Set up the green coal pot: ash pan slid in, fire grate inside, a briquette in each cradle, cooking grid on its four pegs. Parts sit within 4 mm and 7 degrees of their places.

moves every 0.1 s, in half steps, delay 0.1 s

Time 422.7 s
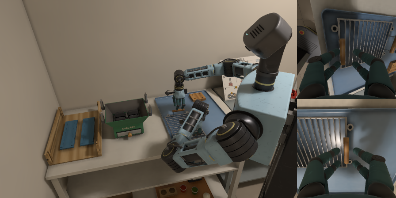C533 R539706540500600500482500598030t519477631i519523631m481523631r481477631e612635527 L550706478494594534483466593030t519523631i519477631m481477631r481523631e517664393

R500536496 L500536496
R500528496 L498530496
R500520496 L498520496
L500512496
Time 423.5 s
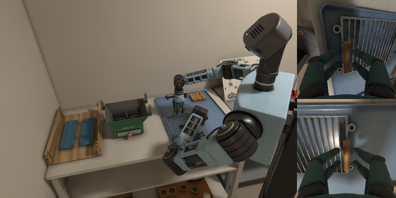C533 R538713540500600500482500598030t519477631i519523631m481523631r481477631e611637526 L549713478494594534483466593030t519523631i519477631m481477631r481523631e518665392

hold
Rt500505500i500496500m500495500r500505500 Lt500495500i500506500m500506500r500494500
Rt500505500i500496500m500495500r500505500 Lt500495500i500506500m500506500r500494500
Rt500505500i500496500m500495500r500505500 Lt500495500i500506500m500506500r500494500
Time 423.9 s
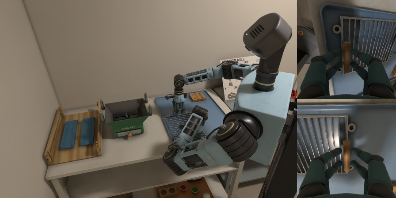C533 R538713540500600500482500598019t519483631i519519631m481517631r481483631e611637526 L549713478494594534483466593017t519517631i519484631m481484631r481516631e518665392

Rt500505500i500496500m500495500r500505500 Lt500495500i500506500m500506500r500494500
Rt500505500i500496500m500499500r500505500 Lt500499500i500502499m500502499r500497499
Rt500499500i500496501r500501500 Lt500491496i500516493m500515493r500484493
Rt500505498i500493498m500490497r500508497 Lt500482491i500528484m500528484r500471484
Rt500515493i500479490m500476489r500521489 Lt500476487i500535477m500535477r500463476
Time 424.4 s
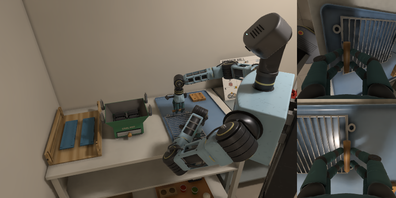C533 R538712540500600500482500598013t519486632i519516632m481516632r481486632e611637526 L549713478494594534483466593011t519514631i519487631m481487631r481514632e518665392

Rt500523487i500468480m500466479r500533479
Rt500524486i500467478m500464477r500535477 Lt500478488r500465477
R500494496i500467479 L500494496
R500490498 L500490496
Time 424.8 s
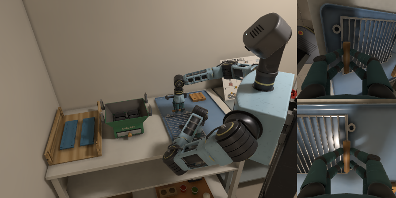C533 R538713540500600500482500598009t519488630i519513630m481513631r481488630e611637526 L549713478494594533483466593009t519513630i519488631m481488631r481513631e518665392

R500480498 L500480496
R500468498 L502470496
R502458498 L502460496
R502450498 L502452496
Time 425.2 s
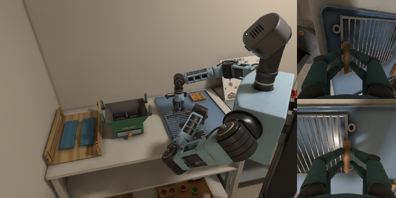C533 R538709540500600500482500598009t519488630i519513630m481513631r481488630e612636526 L549709478494594533483466593009t519513630i519488631m481488631r481513631e517664392

R502450498 L500452496
R500456498 L500458496
R500470498 L500472496
R500480498 L500482498
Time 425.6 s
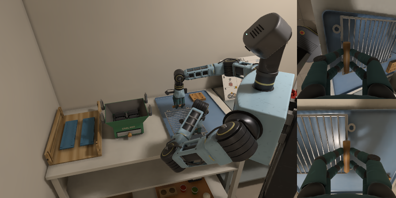C533 R539702540500600500482500598009t519488630i519513630m481513631r481488631e613633527 L549702478494594533484466593009t519513630i519488631m481488631r481513631e516663394

hold
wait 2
L502498496
hold
B501505495
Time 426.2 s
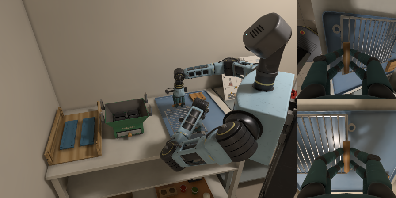C533 R539701540500600500482500598009t519488630i519513630m481513631r481488630e613633527 L549702478494594533484466593009t519513630i519488631m481488631r481513631e516662394

B503513486
B506522476
B509530467
B512538459
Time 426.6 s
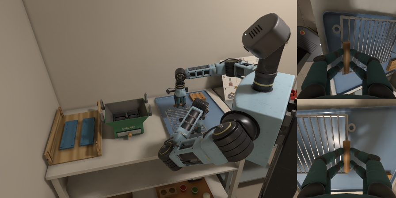C533 R541702539500600500487500599009t519488630i519513630m481513631r481488630e614633521 L549702477495594534488466593009t519513630i519488631m481488631r481513631e508662394

L498496496 B514546451
B516552444
L500496496 B518557438
B519560434
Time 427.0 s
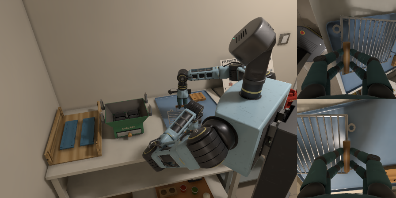C533 R545701534500600500503500600009t519488630i519513630m481513631r481488630e615633504 L543701471501594534503466594009t519513630i519488631m481488631r481513631e490662396

Rt500522488 B520563431
B521565429
B522566428
R498496498 B522565429
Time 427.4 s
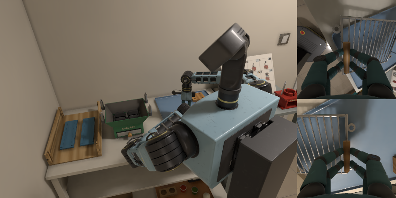C533 R550701527500600500524500597009t519488630i519513630m481513631r481488630e612633482 L535701466508594533523466591009t519513630i519488631m481488631r481513631e467662404

B521562432
B519559435
B517555440
B515550446
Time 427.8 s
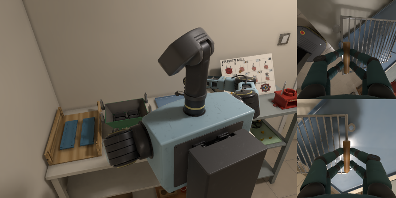C533 R553701519500600500543500590009t519488630i519513630m481513631r481488630e605633463 L526701463514594531541466585009t519513630i519488631m481488631r481513631e448662416

B513543453
B511535461
B508527470
B505519479
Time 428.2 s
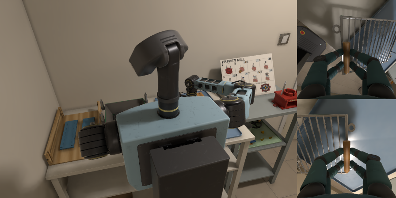C533 R554701514500600500555500584009t519488630i519513630m481513631r481488630e600633452 L520701461519594529552466579009t519513630i519488631m481488631r481513631e437662424

Lt500479489r500465476 B503510489
hold
hold
hold
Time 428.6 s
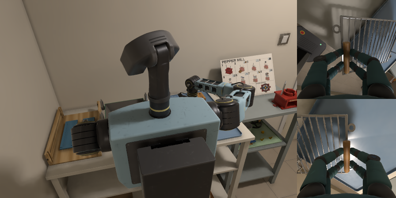C533 R555701512500600500557500582009t519488630i519513630m481513631r481488630e599633451 L519701461519594528554466577009t519513630i519488631m481488631r481513631e436662426

hold
hold
hold
hold
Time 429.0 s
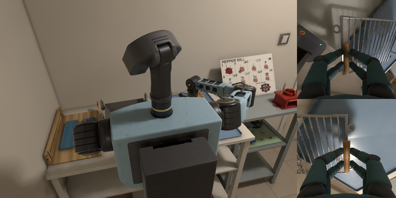C533 R555701513500600500557500582009t519488630i519513630m481513631r481488630e599633451 L519701461519594528554466577009t519513630i519488631m481488631r481513631e436662426

hold
hold
R496486498 L494488498
R492470498500502500500i500467478 L488474499500502500500
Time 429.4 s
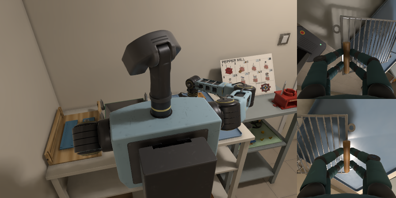C533 R555701513500600500557500582009t519488630i519513630m481513631r481488630e599633451 L519701461519594528554466577009t519513630i519488631m481488631r481513631e436662426

R486446499500506500500 L478450505500504500500
R482424501500508500500 L468426508500506500500
R476400503500510500500 L459402512500508500500
R470384502500510500500 L453386514500510500500
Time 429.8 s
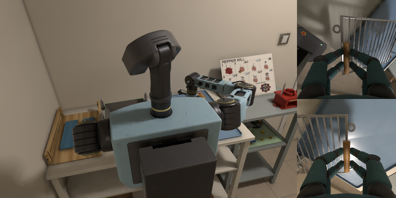C533 R553693513500600500559500581009t519488630i519513630m481513631r481488631e598630452 L516693463520594528556466576009t519513630i519488631m481488631r481513631e432659428

R468374502500510500500 L449378515500512500500
R466372502500510500500 L447374515500512500500e464436534
R466370500500512500500 L447374515500512500500e458416538
R466374500500512500500 L445378517500512500500e452404536
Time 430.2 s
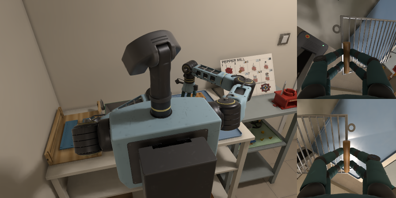C533 R548673514500600500564500577009t519488630i519513630m481513631r481488631e596623455 L508673466522594526560466572009t519513630i519488631m481488631r481513631e427649434

R460388502500514500500 L437392521500514500500e439402523
R452408502500516500500 L425410526500516500500e436420507
R440434503500520500500 L408436533500520500500
R428458504500524500500 L394460541500522500500
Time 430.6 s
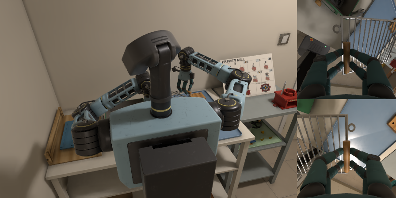C533 R541656514500600500570500572009t519488630i519513630m481513631r481488631e590617459 L497656470523594524566466567009t519513630i519488631m481488631r481513631e416636436

R420478504500526500500 L381480546500526500500
R414490504502528500500 L375492550500528500500
R412494501502528500500 L373496552502528500500
R412496499502530500500 L375496552502528500500
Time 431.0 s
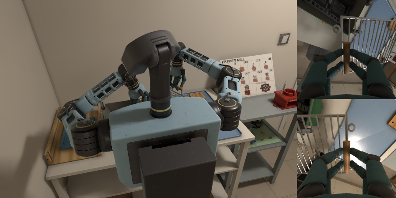C533 R528653516500600500580500560009t519488630i519513630m481513631r481488631e579616463 L478653478527594520575466557009t519513630i519488631m481488631r481513631e404634429

R410496499500530500500 L375496554502528500500
R408496499500530500500 L377498556500530500500
R406496499502530502500 L377498558500530500500
R406496499502530502500 L377498558502530500500
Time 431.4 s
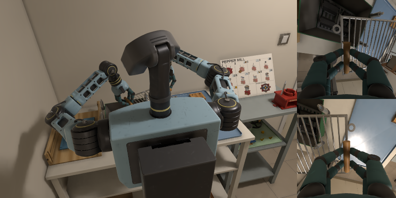C533 R513653516501600499589500546009t519488630i519513630m481513631r481488631e566615465 L458653487530594516583466544009t519513630i519488631m481488631r481513631e397632424

R404496497502530502500 L379496558502530500500
R404498495502528500500 L381498558502530502500
R406500495502528500500 L387500556502528502500
R412504495502526500500 L397506553502526502500
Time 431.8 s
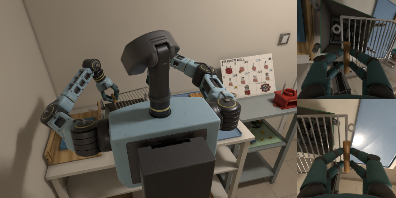C533 R497653517500600500595500531009t519488630i519513630m481513631r481488631e550613465 L437653498533594510589465529009t519513630i519488631m481488631r481513631e396628424

R430512496502522502500 L418512542502522502500
R448518495500516502500 L440518531500516502500
R472520497 L467518516
R490516495502506500500 L488516507500504502500
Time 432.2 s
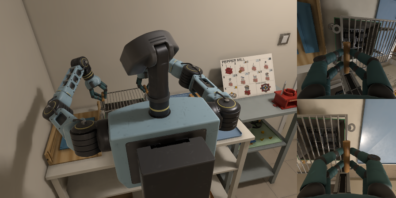C533 R485655517500600500598500519009t519488630i519513630m481513631r481488631e538612462 L423655505534594506592465518009t519513630i519488631m481488631r481513631e399625428

R500510496502502500500 L500510500
hold
L502500496
Lt500480490i500535477
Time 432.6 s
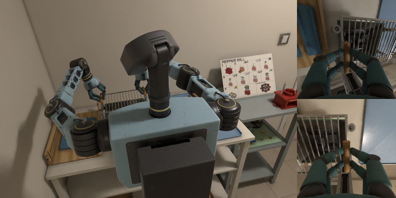C533 R484657517500600500598500518009t519488630i519513630m481513631r481488631e538613462 L422658506534594506592466517009t519513630i519488631m481488631r481513631e399626428

hold
hold
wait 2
R508496494 L506496494
R510496493 L508496494
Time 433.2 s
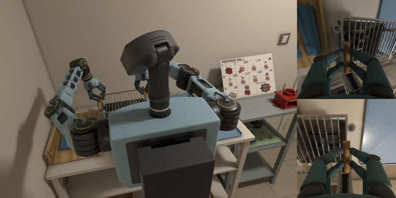C533 R484657517500600500598500518009t519488630i519513630m481513631r481488631e538613462 L422658506534594506592466517009t519513630i519488631m481488631r481513631e399626428

Rt500522489i500467477 L508496494
hold
hold
hold
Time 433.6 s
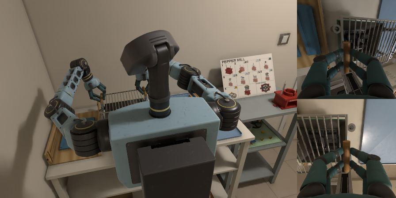C533 R485657517500600500598500518009t519488630i519513630m481513631r481488631e539613463 L423658506534594506592466517009t519513630i519488631m481488631r481513631e399626428

R504498496
R506500496 L504498496
R506506494 L504502496
R508510494498500502500 L506508496498500500500
R506516494 L504514496
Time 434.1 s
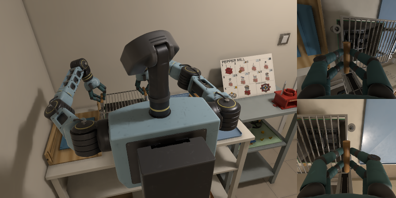C533 R485658516500600500598500518009t519488630i519513630m481513631r481488631e540614463 L423658506534594506592466517009t519513630i519488631m481488631r481513631e399626428

R506520496 L504518496
R504520496 L502518496
R504518496 L502518496
R504514494 L502512496
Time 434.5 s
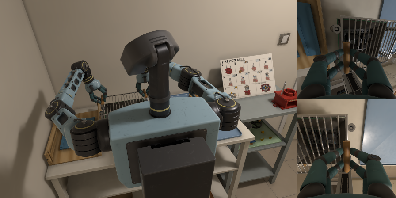C533 R485662517500600499598501518009t519488630i519513630m481513631r481488631e540615463 L423662506534594505592466517009t519513630i519488631m481488631r481513631e399628428

L502508496
R504504496
hold
hold
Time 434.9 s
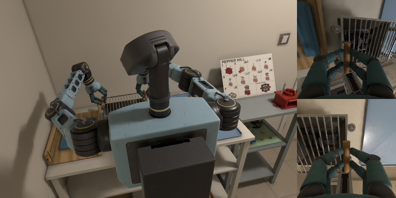C533 R485663517500600499598501518009t519488630i519513630m481513631r481488631e540616463 L423663506534594505592466517009t519513630i519488631m481488631r481513631e399628427

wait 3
R504498494t500511496i500482491m500481491r500519491 L502498496t500490496i500519491m500519491r500480491
Rt500501500i500501500m500501500r500501500 Lt500501500i500501500m500501500r500501500
Rt500498500i500502500m500502500r500498500 Lt500502500i500498500m500498500r500502500
Rt500496500i500503500m500504500r500496500 Lt500503500i500496500m500496500r500504500
